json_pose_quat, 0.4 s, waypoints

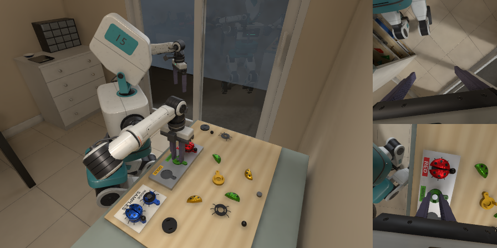R 181 -367 43, 0 0 -100, 57 -82 0, 27. L 440 200 89, 0 0 -100, 0 100 0, 128. Base. Camera -49 -956 672, 34 74 -58, 91 -42 -1
{"right": {"position": [0.181, -0.367, 0.043], "rotation": [0.000, -0.954, -0.299, 0.001], "gripper": 0.027}, "left": {"position": [0.440, 0.200, 0.089], "rotation": [0.000, 0.000, -1.000, 0.000], "gripper": 0.128}, "base": [0.000, 0.000, 0.000]}

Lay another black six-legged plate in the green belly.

{"right": {"position": [0.181, -0.367, 0.048], "rotation": [0.000, -0.954, -0.299, 0.000]}, "left": {"position": [0.440, 0.201, 0.089]}}
